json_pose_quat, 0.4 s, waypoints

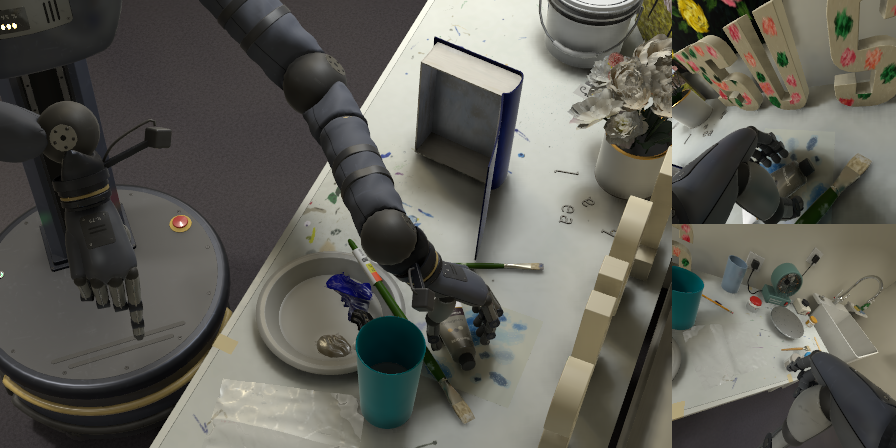R 606 18 236, 0 0 -100, 100 0 0, 72, tips 15 -12 123, 16 105 124, 6 44 74, -10 40 66, -22 39 60. L 696 452 35, 20 -6 -98, -14 -99 3, 54, tips 15 -12 124, 21 -81 126, 4 -81 126, -12 -82 122, -27 -84 109. Camera 1460 -18 1374, -59 22 -78, 35 94 0
{"right": {"position": [0.606, 0.018, 0.236], "rotation": [0.000, 0.707, 0.707, 0.000], "gripper": 0.072, "thumb": [0.015, -0.012, 0.123], "index": [0.016, 0.105, 0.124], "middle": [0.006, 0.044, 0.074], "ring": [-0.010, 0.040, 0.066], "little": [-0.022, 0.039, 0.060]}, "left": {"position": [0.696, 0.452, 0.035], "rotation": [0.023, 0.992, -0.066, 0.103], "gripper": 0.054, "thumb": [0.015, -0.012, 0.124], "index": [0.021, -0.081, 0.126], "middle": [0.004, -0.081, 0.126], "ring": [-0.012, -0.082, 0.122], "little": [-0.027, -0.084, 0.109]}}

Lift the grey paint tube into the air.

{"right": {"position": [0.605, 0.018, 0.236], "index": [0.016, 0.106, 0.124], "little": [-0.021, 0.039, 0.059]}, "left": {"position": [0.696, 0.452, 0.022], "rotation": [0.023, 0.992, -0.066, 0.104], "index": [0.021, -0.082, 0.126], "middle": [0.004, -0.081, 0.125]}}
